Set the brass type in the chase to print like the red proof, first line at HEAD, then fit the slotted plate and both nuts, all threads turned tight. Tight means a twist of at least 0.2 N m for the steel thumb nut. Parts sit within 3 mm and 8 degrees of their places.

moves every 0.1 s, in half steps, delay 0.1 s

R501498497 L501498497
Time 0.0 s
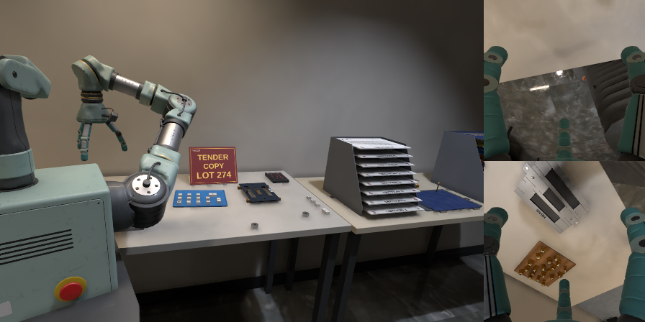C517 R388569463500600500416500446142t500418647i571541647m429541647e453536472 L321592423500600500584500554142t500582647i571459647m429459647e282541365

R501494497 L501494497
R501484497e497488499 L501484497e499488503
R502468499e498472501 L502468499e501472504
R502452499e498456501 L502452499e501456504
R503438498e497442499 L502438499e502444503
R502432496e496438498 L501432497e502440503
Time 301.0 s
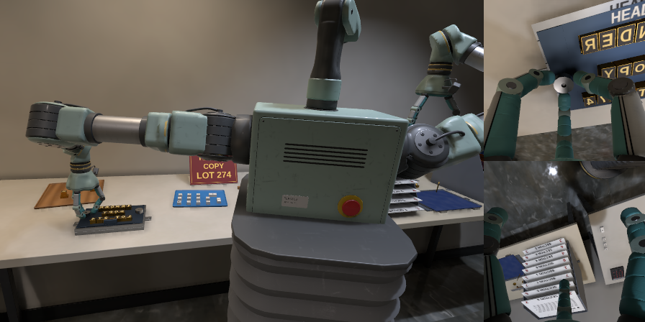C517 R644534460500600500418500558142t500418647i571541647m429541647e681509411 L374625463500600500579500561029t500522646i519489646m481489647e397539402

Re499494498 L502496499502336499500i501500500
L502496499502336499500e497506499
L501496497500338500500
L501498497500338500500
L502498499500336500500
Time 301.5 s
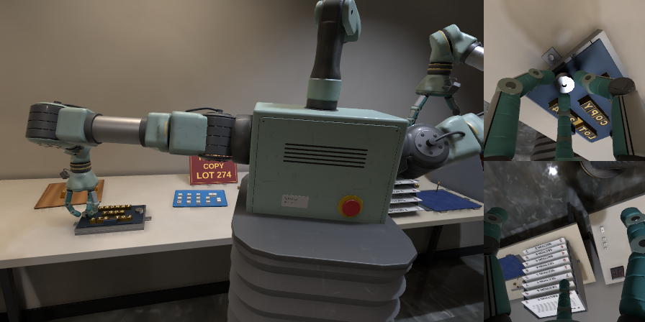C517 R644534460500600500418500558142t500418647i571541647m429541647e681508411 L374625463500600501469499595029t500522646i520489647m480488647e397539402

Re499500503 L502496499502336499500e500508500
L502496499502336499500
L501496497502336499500
L502498496501336497500
L502498496501336497500
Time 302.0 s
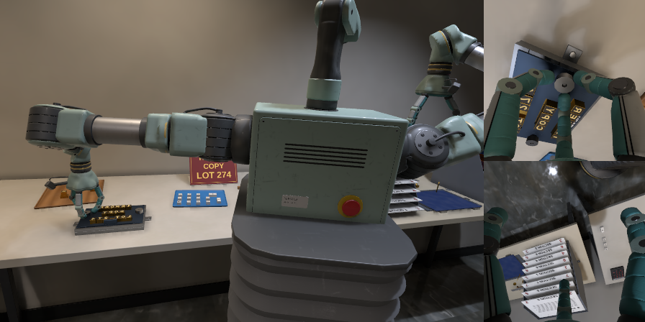C517 R644534460500600500418500558142t500418647i571541647m429541647e681508411 L374625463500600501401499513029t500522646i520489647m480488647e397540402

L502498499502336499500e498504501
L502496499500336500500
L502496499500336500500
L502496499499336498500
Re501500504 L501498497501336497500e500508500
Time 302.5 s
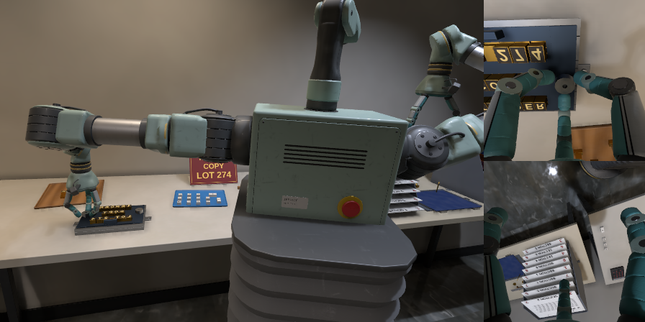C517 R644534460500600500418500558142t500418647i571541647m429541647e681508411 L374625463499600500445500416029t500522646i520489647m480488647e397540402

L502502499502336499500
L502502499502364499500
L501502497500412500500
L501500497500458500500
hold
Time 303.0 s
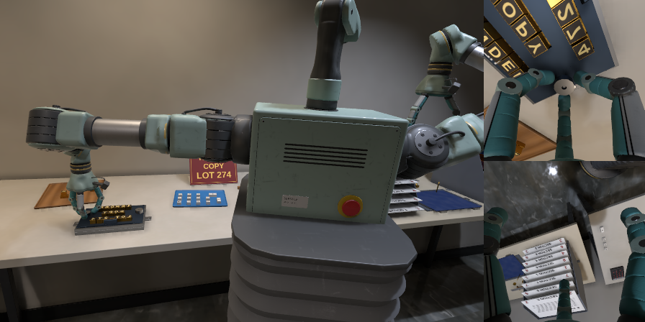C517 R644534460500600500418500558142t500418647i571541647m429541647e681509411 L374626463500600500533500406029t500522646i520489647m480488647e397541402

hold
hold
Lt500497501i497502500m504502500
Lt500496501i496502500m505503500
L502496499t500496500i496502500
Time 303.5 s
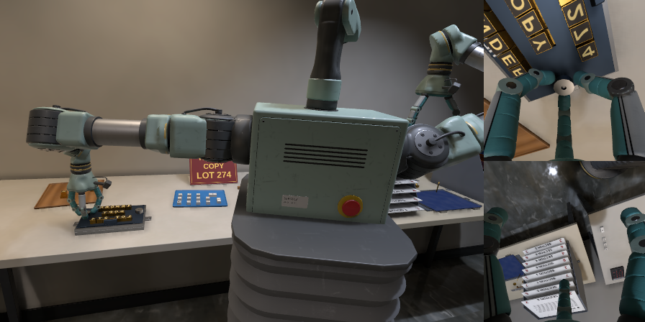C517 R644534460500600500418500558142t500418647i571541647m429541647e681509411 L374626463500600500536500407025t500520647i518490647m482490647e397541402

Lt500494500i498501500
Lt500497499i497502499m504502498
Lt500494497i492505496m509505495
Lt500491495i487507494m513508493
Lt500490495i487507493m513508493
L502496499500508500500
L502496499500548500500
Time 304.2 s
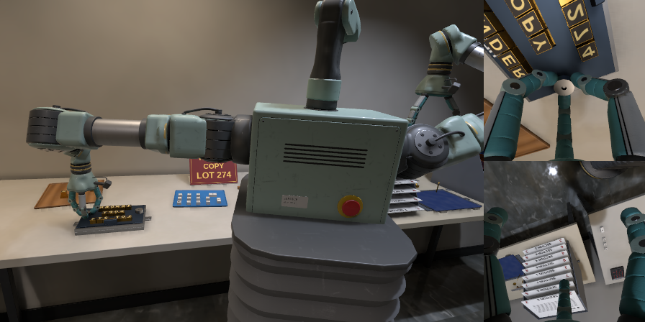C517 R644534460500600500418500558142t500418647i571541647m429541647e681509411 L374626463500600500536500407021t500518646i516491646m484491647e397541402

L501496497500598500500
L501496497501636502500i489506494m514507493
L502496499501656502500
L502496499501662502500e501500502
L502496499498664501500
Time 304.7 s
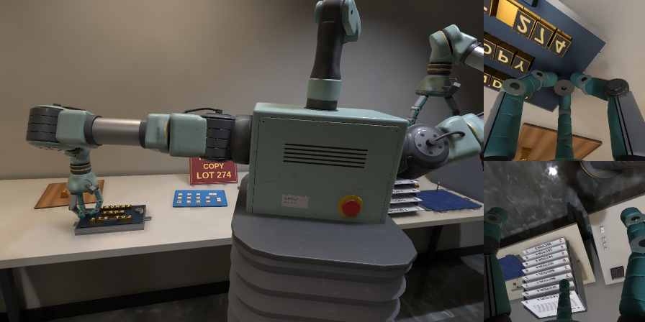C517 R644534460500600500418500558142t500418647i571541647m429541647e681509411 L374626463500600501465501406021t500518646i516491646m484491647e397541402

L502496499498664501500
L502496499498664501500
L503496498500664500500
Re501500504 L503496498501664502500e500502500
L503496498501664502500
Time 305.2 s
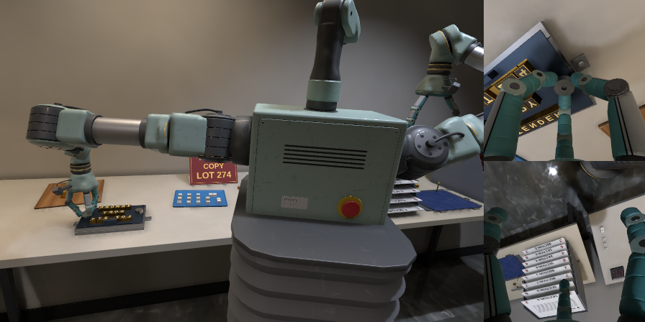C517 R644534460500600500418500558142t500418647i571541647m429541647e681509411 L373626463500600500400500502021t500518647i516491646m484491647e397540402

L503496498501664502500
L503496498498664501500
L503496498498664501500
L503496498498664501500
L503496498500664500500e498500501
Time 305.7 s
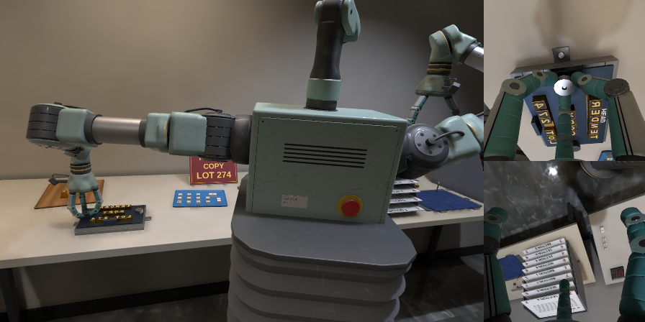C517 R644534460500600500418500558142t500418647i571541647m429541647e681509411 L373626464500600500458500591021t500518647i516491646m484491646e397539403

L503496498500664500500
L502496496500664500500
L502494496501664502500
L502496496501664502500
L502496496501664502500e499500498
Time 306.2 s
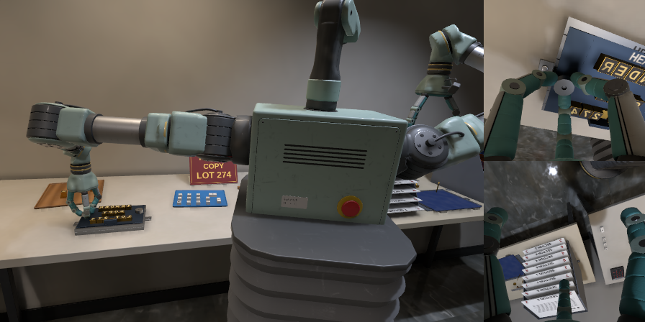C517 R644534460500600500418500558142t500418647i571541647m429541647e681509411 L374626464500600501555500584021t500518646i516491646m484491646e397539403

Re499492498 L502496496499664503500
L502496496499664503500e498502501
L502496496498664501500
L502496496498664501500
L501494497500656500500
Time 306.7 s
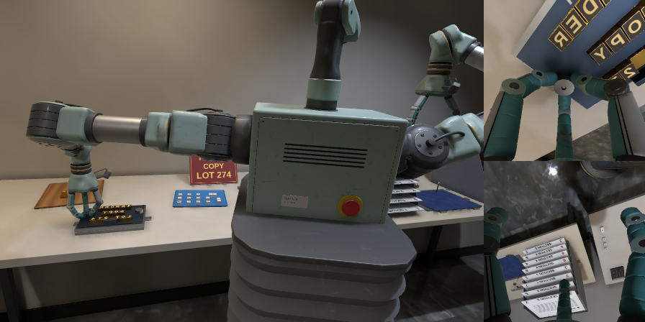C517 R644534460500600500418500558142t500418647i571541647m429541647e681508410 L374626464500600500599500487021t500518646i516491646m484491646e397539403

L501496497500614500500
hold
hold
hold
hold
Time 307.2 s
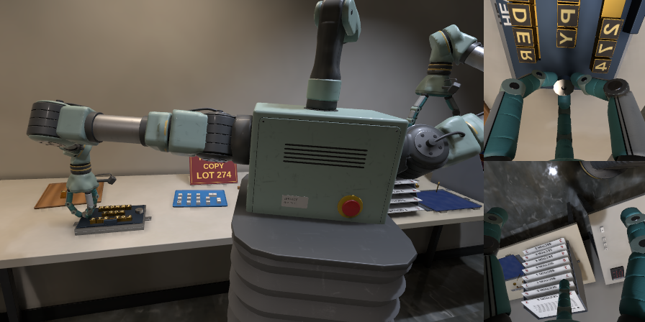C517 R644534460500600500418500558142t500418647i571541647m429541647e681508410 L374626463500600500574500433021t500518646i516491646m484491646e397538403

hold
Lt500495498i494503498m507503497
Lt500499500i499500500m501500500
Lt500502500i501499500m499499500
Lt500503500i502499500m498499500
Li502499499m498499499
L502496499
hold
Lt500501499
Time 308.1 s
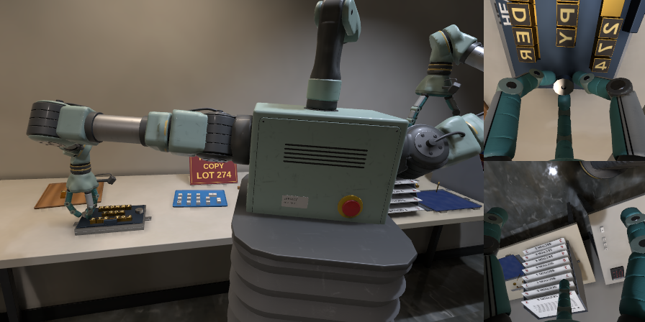C517 R644534460500600500418500558142t500418647i571541647m429541647e681508410 L374626463500600500574500433027t500521647i519489646m481489646e397538403

L503496498500474500500t500501500i500500501
L502492499500426500500t500501500e499506496
L501492497500380500500m499500501e498504497
L501492497502352499500t500501500e498506497
L502494496502342499500e499502496
L501496497500338500500
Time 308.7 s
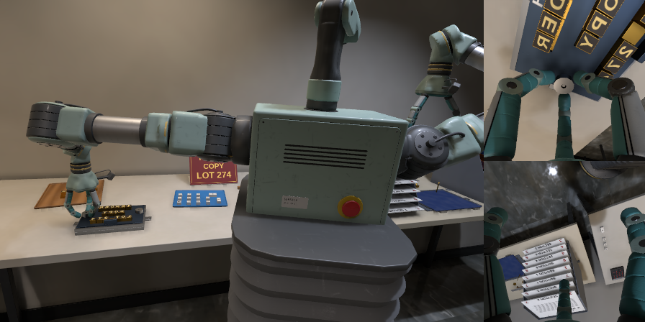C517 R644534460500600500418500558142t500418647i571541647m429541647e681508410 L374625463500600500599500488029t500522646i520489647m480489647e397539402

L502498499500336500500
L502498499500336500500
L502498499502336499500
L502496499502336499500e499506498
L502496499502336499500
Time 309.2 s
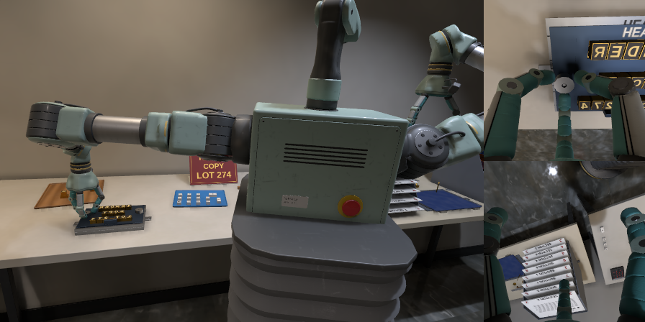C517 R644534460500600500418500558142t500418647i571541647m429541647e681508410 L374625463500600500554500584030t500523646i520489647m480489647e397539402

L502496499502336499500
L502496496500338500500
L502496496499336498500
Re501500504 L502496499499336498500e500506500
L502498499502336499500
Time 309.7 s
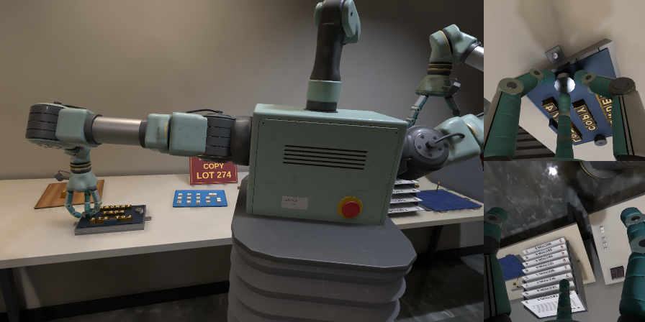C517 R644534460500600500418500558142t500418647i571541647m429541647e681508410 L374625463500600500458499591030t500523646i520489647m480489647e397539402

L502498499502336499500
L501498497500336500500
L501498497500336500500
L502496499500336500500
Re499498503 L502496499502338499500e500508500
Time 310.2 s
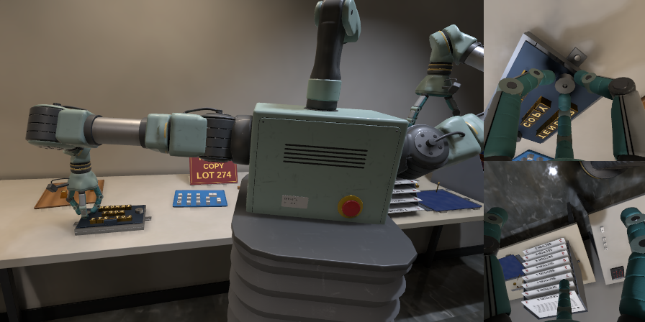C517 R644534460500600500418500558142t500418647i571541647m429541647e681508411 L374625463500600500400500490030t500523646i520489647m480489647e397540402

L502496499502338499500
L501496497502336499500
L501498497501336497500
L501500497501336497500
L502502499502336499500e501504504
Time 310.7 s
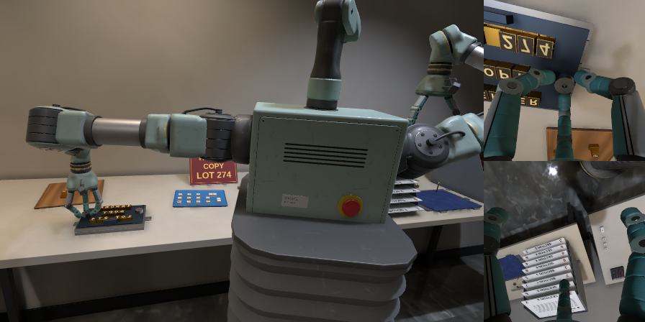C517 R644534460500600500418500558142t500418647i571541647m429541647e681508411 L374625463500600501465500406030t500523646i520489647m480489647e397541402

L502502499500362500500
L503500498500410500500
hold
hold
hold
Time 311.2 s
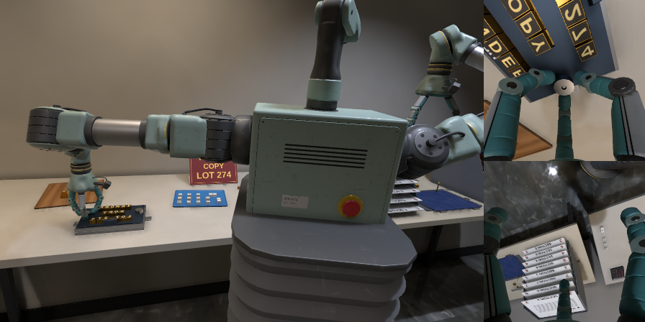C517 R644534460500600500418500558142t500418647i571541647m429541647e681508411 L374626463500600500535500406030t500523646i520489647m480489647e397541402

hold
Lt500496500i496502500m505502500
Lt500495500i495502500m505503500
Lt500495500i495502500m505503500
Lt500495500i499500500m501500499
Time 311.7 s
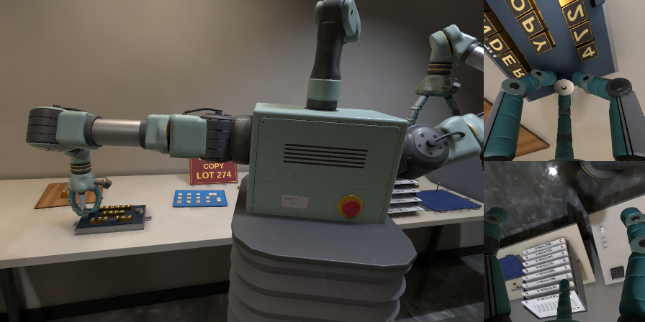C517 R644534460500600500418500558142t500418647i571541647m429541647e681508411 L374626463500600500537501407024t500519647i517490647m482490648e397541402

Lt500498499i496502498m505503497
Lt500495497i491505495m510506495
Lt500492496i487508493m515509493
Lt500494497i490506495m512506495
L502496499500508500500
L502496499500550500500
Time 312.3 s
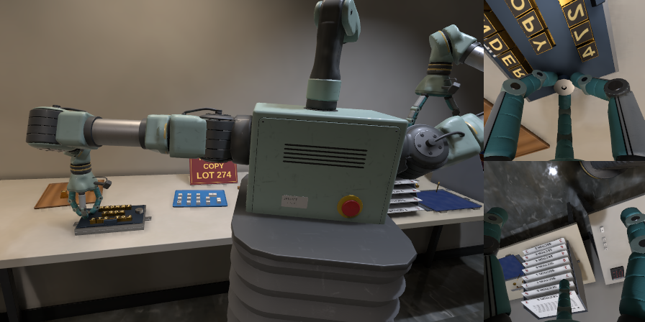C517 R644534461500600500418500558142t500418647i571541647m429541647e681508411 L374626463500600500536500407021t500518646i516491646m483491647e397541402

L502498499500598500500
L501498497501638502500e502500503
L501496497501656502500
L501496497501662502500
L502496499498662501500t500493497i489506495m512506495
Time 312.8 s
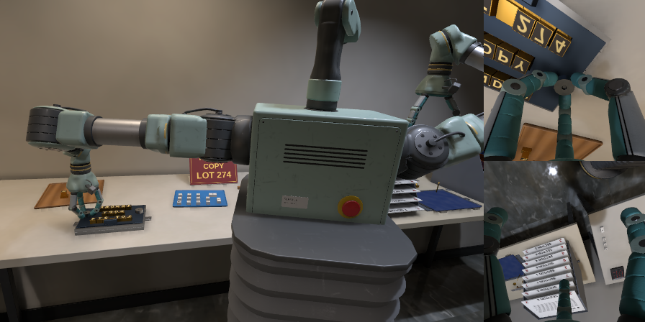C517 R644534460500600500418500558142t500418647i571541647m429541647e681508411 L374626463500600501455501411021t500518646i516491646m483491647e397541402

Re501500502 L503498498498664501500t500492497m514506494e499502503
L503498498499664503500t500491496i487507494m515507493
L503496498501664502500
L503498498501664502500m515506493
L502496499498664501500i488507494
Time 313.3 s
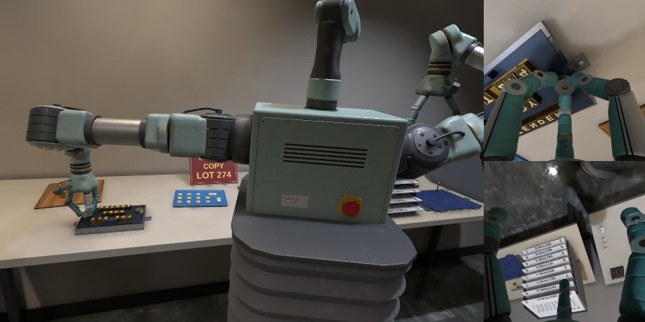C517 R644534460500600500418500558142t500418647i571541647m429541647e681508411 L374626463500600501400500502021t500518646i515491646m483491647e397540402

L502496499498664501500
L503496498498664501500e498500504
L503498498501664502500
L503496498501664502500
L503496498501664502500
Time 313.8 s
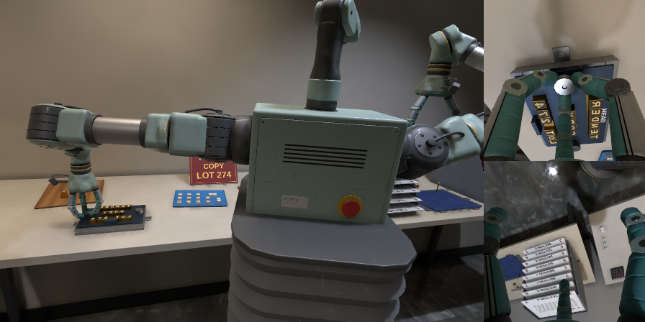C517 R644534461500600500418500558142t500418647i571541647m429541647e681509411 L374626463500600500448499585021t500518646i516492647m483491647e397540402

L503496498498664501500
Re501500504 L503496498498664501500e499502503
L503498498498664501500
L503496498500664500500
L502498496500664500500
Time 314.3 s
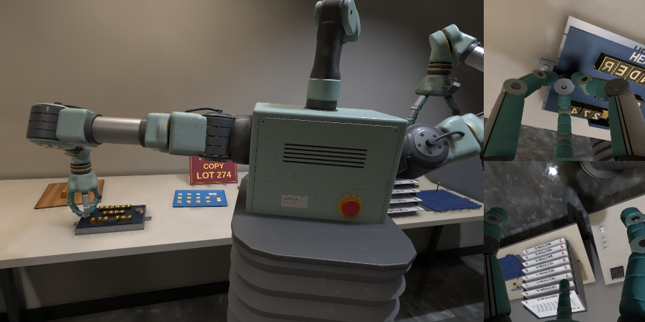C517 R644534460500600500418500557142t500418647i571541647m429541647e681509411 L374626463500600500563500577021t500518646i517492647m484491647e397539403

L502496496500664500500i486507493m513507494
L501496497501664502500
L502496499501664502500e499500503
L503496498501664502500
L503498498498656501500
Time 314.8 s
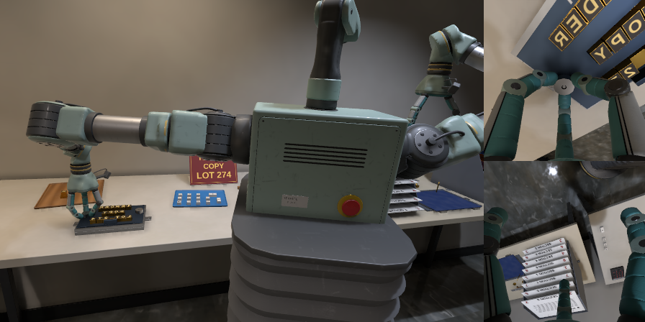C517 R644534460500600500418500558142t500418647i571541647m429541647e681509411 L374626463500600501597500476021t500518646i516491647m483491647e397539403

L502496496498614501500
L502496499500566500500
L501496497500526500500
hold
Lt500494497i491506495m510505495
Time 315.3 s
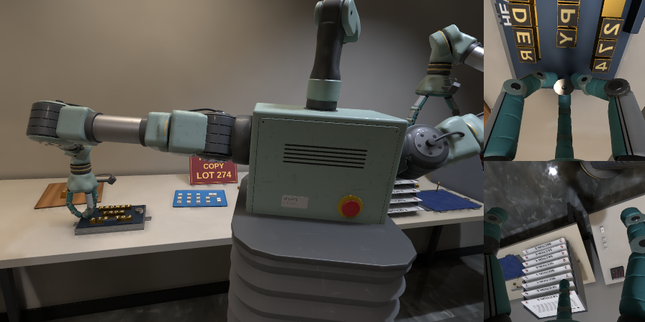C517 R644534460500600500418500558142t500418647i571541647m429541647e681509411 L374626463500600501574500432021t500518646i516491647m483491647e397538403

hold
Lt500497499i495503498m505502498
Lt500499500i499500500m501500500
Lt500501500i501499500m499499500
Lt500502500i502499500m498499500
L502498499t500503500i502499500m498499500
Lm498499500
Lt500501500
hold
L501496497500474500500t500501500i501499499m500500499
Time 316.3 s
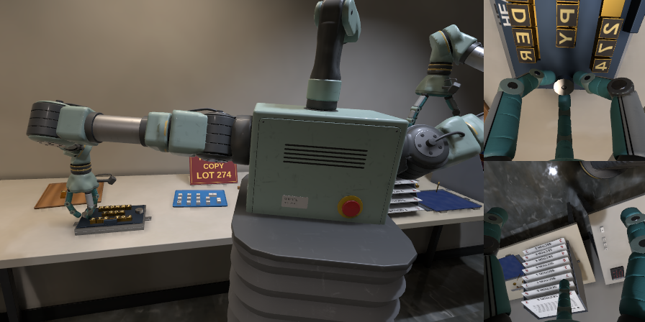C517 R644534460500600500418500558142t500418647i571541647m429541647e681509411 L374626463500600500574500432029t500522646i519489647m480489647e397538403

L501492497500430500500e498506497
L501490497502386499500
L502492499502358499500
L503494498502348499500
L503496498500346500500
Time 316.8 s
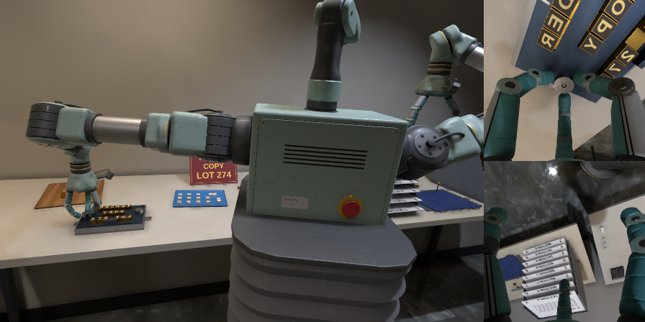C517 R644534460500600500418500558142t500418647i571541647m429541647e681509411 L374626463500600501600500495030t500522646i520488646m480489647e397539402

L503498498500344500500
Re501500504 L502496499502344499500e500506500
L502498499502344499500
L502496499502344499500
L501498497502344499500
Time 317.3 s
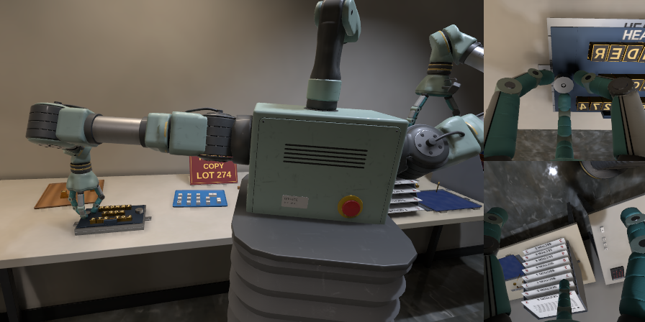C517 R644534460500600500418500558142t500418647i571541647m429541647e681509411 L374625463500600501561500579030t500522646i520488646m480489647e397539402

L501498497500344500500
L501496497501344497500e498506501
Re498492497 L502496499501344497500
L502496499502344499500
Re499492498 L502496499500344500500e500506500
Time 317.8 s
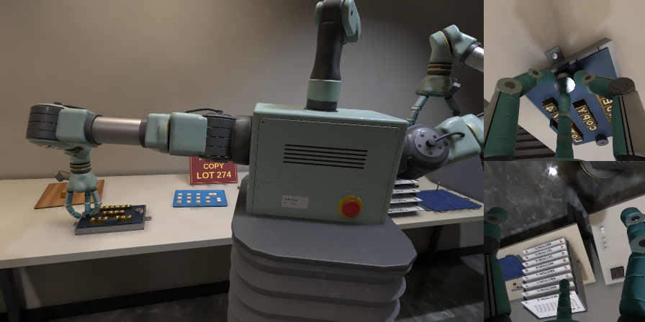C517 R644534461500600500418500558142t500418647i571541647m429541647e681508411 L374625463500600501451499587030t500522646i520488646m480489647e397540402

L501498497500344500500
L502498499500344500500
L501498497500344500500
L502498496501344497500
L503496498502344499500
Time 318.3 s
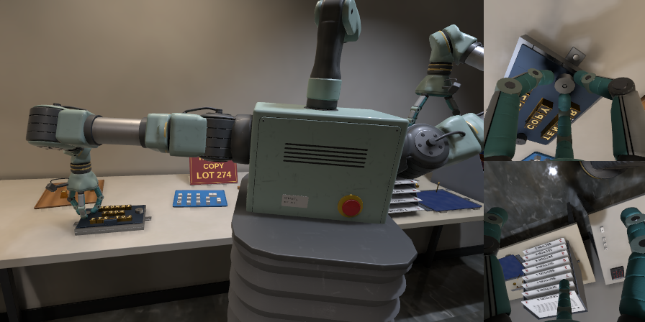C517 R644534460500600500418500558142t500418647i571541647m429541647e681508410 L374626463499600500400499499030t500522646i520488646m480489647e397540402

L502496499502344499500e501506502
L502496499500346500500
L502496499501346497500
L502498499502344499500
L501500497502344499500
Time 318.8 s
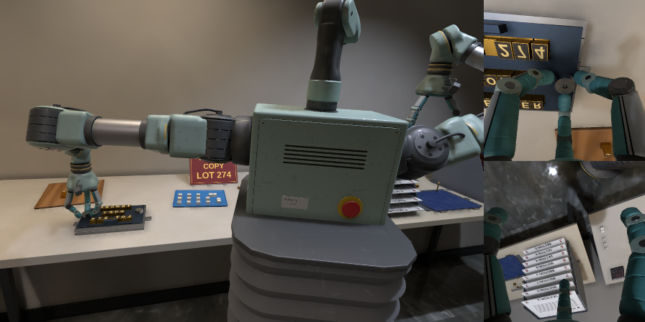C517 R644534460500600500418500558142t500418647i571541647m429541647e681508410 L374626463500600500443500418030t500522646i520488646m480489647e397541402

Re501500504 L501502497500370500500e499508503
L501502497500416500500
L502500499500458500500
L502498499
hold
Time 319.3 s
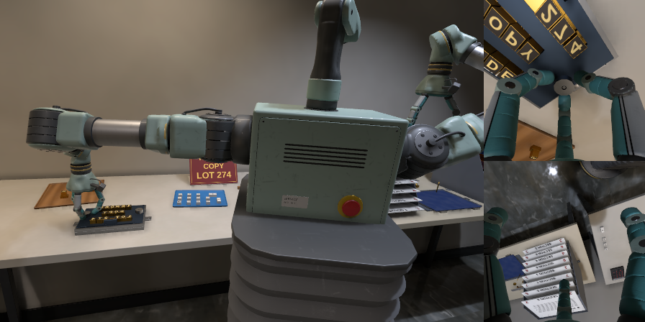C517 R644534460500600500418500558142t500418647i571541647m429541647e681508411 L374626463500600500509500400030t500522646i520488646m480489647e397542402

hold
Lt500496500i497502500m504502500
Lt500495500i496502500
Li496502500m504502500
Lt500500501i496502500m500500499
Lt500501500i496502500
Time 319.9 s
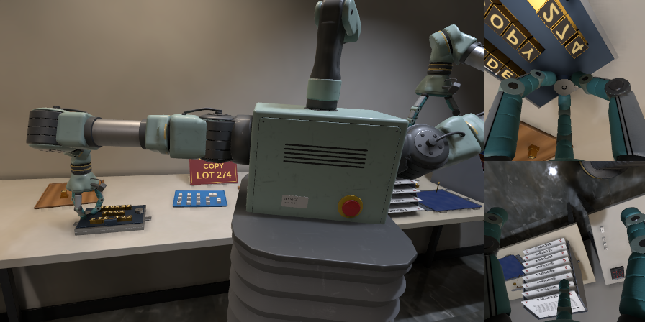C517 R644534460500600500418500558142t500418647i571541647m429541647e681508411 L374626463499600500510500400024t500519647i517490646m482490647e397542402

Lt500496498i497502498m505503498
Lt500492497i493504496m510506496
Lt500493497
L501498497500508500500t500493497i492505496m510505496
L501496497500546500500
L502498499500592500500
L502498499500628500500
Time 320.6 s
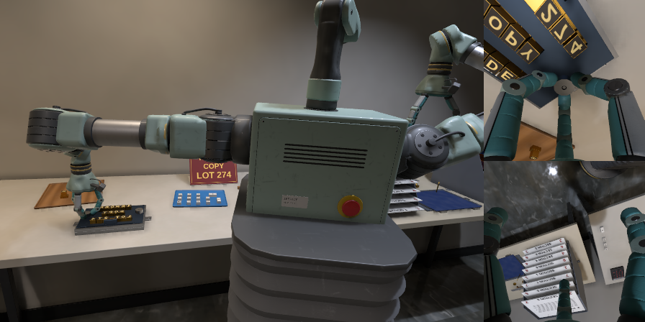C517 R644534460500600500418500558142t500418647i571541647m429541647e681508411 L374626463500600500498500400021t500518646i516490646m483490646e397541402

L502498499500644500500
L502498499500648500500
L502498499501650502500e502500503
L502498499501652502500
L503498498501652502500
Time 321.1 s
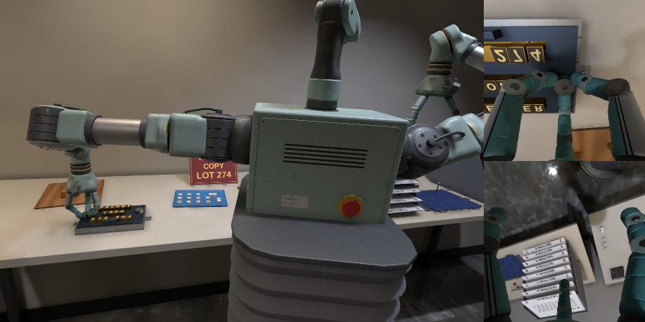C517 R644534460500600500418500558142t500418647i571541647m429541647e681508411 L374626463500600501416500445021t500518646i515491646m483490646e397541402

L503498498498652501500t500492497i492505496m511505495
L503498498498652501500t500491496i490506495m513506494
Re501500504 L502498499498652501500t500490496i490507495m514506494e499502503
L502498499500652500500
L503498498501650502500
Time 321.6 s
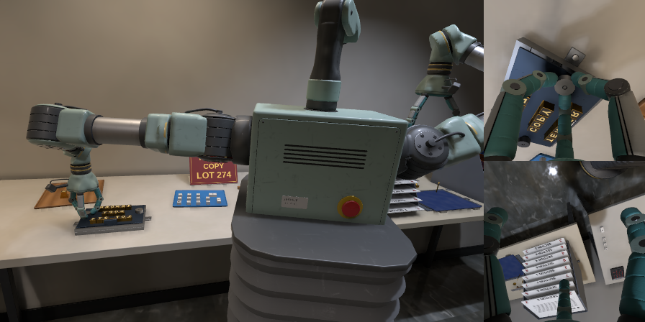C517 R644534460500600500418500558142t500418647i571541647m429541647e681508411 L374627463500600500406500535021t500518646i515491646m483491646e397540403

L503498498501652502500
L503498498501652502500
L502500499498644501500
L503498498500606500500i493512494m514502494
L503498498500562500500
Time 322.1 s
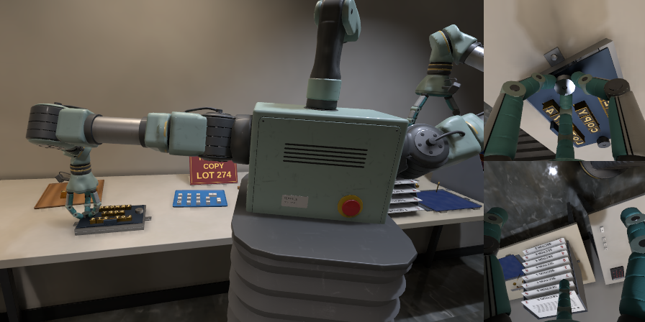C517 R644534460500600500418500558142t500418647i571541647m429541647e681509411 L374627463500600501481499598021t500519647i513488646m483493646e397540402

Li495514495m514501494
hold
hold
Li495515495m514500495
hold
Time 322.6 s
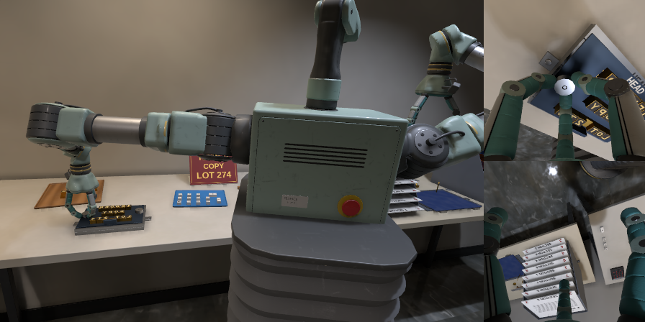C517 R644534460500600500418500558142t500418647i571541647m429541647e681509411 L374627463500600501508499600021t500519647i514488646m483493646e397539403

Lt500493497i495507497m508501497
Lt500498499i499502499m502501499
Lt500501500i501499500m499500500
Lt500502500i502499500m498500500
Lt500503500i502499500m497499500
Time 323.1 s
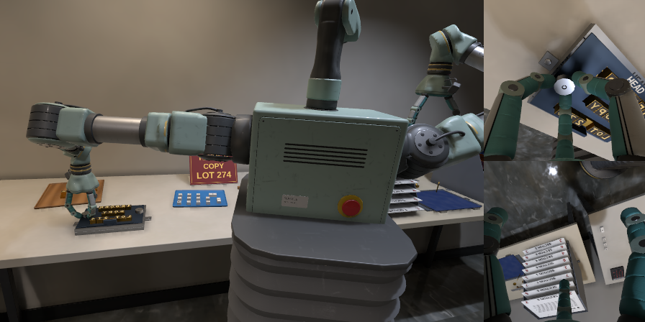C517 R644534460500600500418500558142t500418647i571541647m429541647e681509411 L374627463500600501508499600024t500520647i515486646m483492646e397539403

hold
Li501500500m499500500
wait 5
L499498498t500501500i500501500
hold
hold
hold
hold
Lt500499500i501503501m501498501
Lt500495500i498505501m504500501
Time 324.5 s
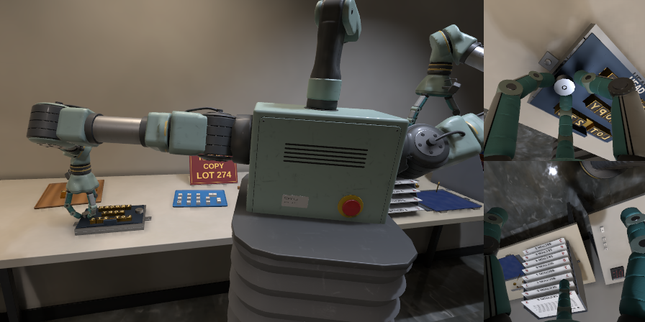C517 R644534460500600500418500558142t500418647i571541647m429541647e681509411 L374627463500600501508499600028t500523647i517487646m481492646e397539403

hold
L501498497t500495500i500501499m505501500
Lt500498499i496503498m503500499
Lt500486494i482511490m517508491
Lt500476486i470518479m528515480
Lt500478488i472517481m526515482
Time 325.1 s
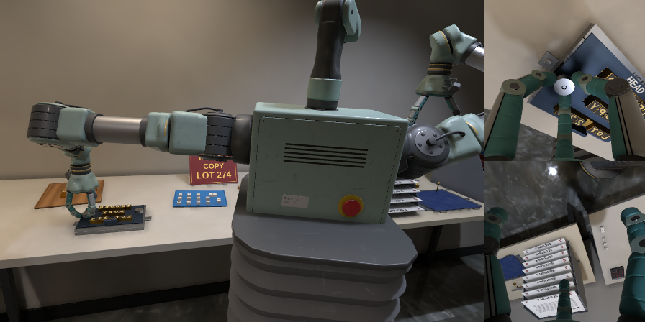C517 R644534460500600500418500558142t500418647i571541647m429541647e681509411 L374627463500600501508499600020t500518646i516490646m485492646e397539403

Lt500478488m527515482
Lt500480489i474516483m525514483
hold
Lt500478487i472517480m528515480
Lt500475485i469519476m531517477
Lt500473483i466520473m533518473
Lt500472483m534519473
hold
L502496496500502500500
L502496496500522500500
L501496497500550500500e498504501
L502496496500552500500
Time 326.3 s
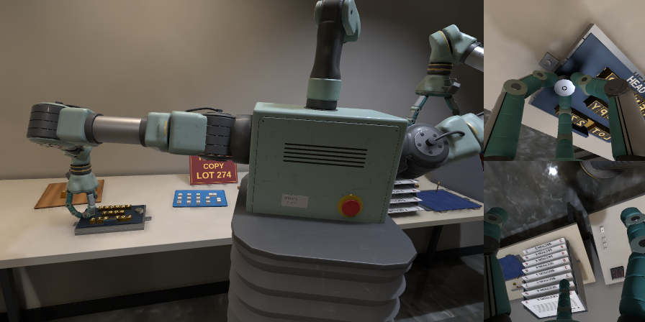C517 R644534461500600500418500558142t500418647i571541647m429541647e681509411 L373627464499600500517500598019t500518646i514490646m484493646e397539403

L502496496500538500500
Li469522474m535516473
hold
Li470524474m536514473
hold
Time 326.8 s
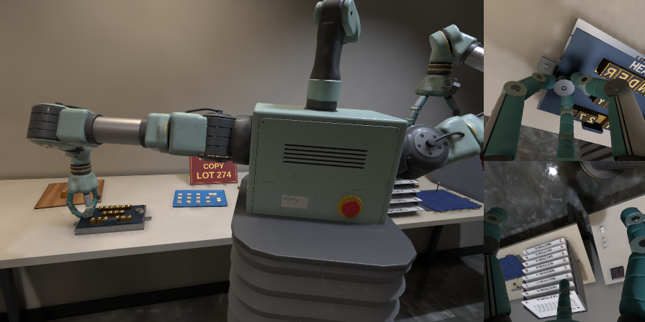C517 R644534460500600500418500558142t500418647i571541647m429541647e681509411 L374627463500600500534500594019t500518646i513488646m484496645e397540403

hold
L501496497500516500500i470524474m536512474
L501496497500528500500
L501496497500528500500
Li471526474m536511474
hold
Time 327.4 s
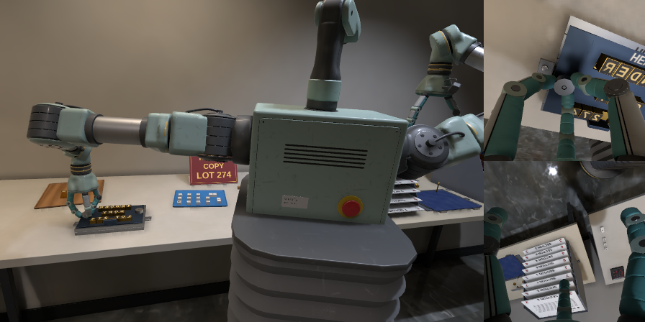C517 R644534460500600500418500558142t500418647i571541647m429541647e681509411 L374627463500600500545500589018t500517646i513488646m484497645e397540403

hold
Li472528474m537508474
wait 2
L499496498500516500500i473529473m537507474
L499496498500530500500
L499496498500530500500
Lt499473483i474531473m538506474
